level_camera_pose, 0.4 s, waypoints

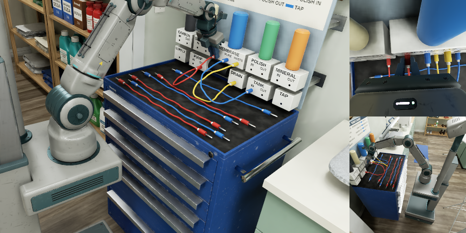R 211 458 1307, 35 88 33, 68 0 -74, 14. Base. Camera 588, 4 51 86, 100 -8 0
R553615577535588533568500426014 B500500500

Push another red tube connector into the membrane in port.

R552614576536587533568500426028
